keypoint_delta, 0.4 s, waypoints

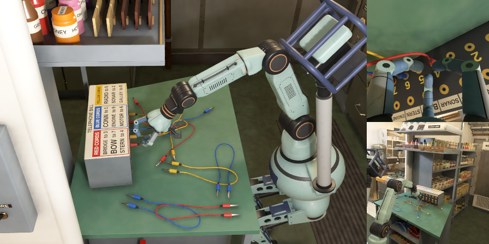R -141 1053 1122, -63 77 -10, -58 -55 -61, 20, tips 0 -17 133, 15 8 133, -16 10 133. Base. Camera 1112, 1 65 76, 100 -2 0

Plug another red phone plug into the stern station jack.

R499448496538519507535534514t500500500i499500500m502498499 B500500500
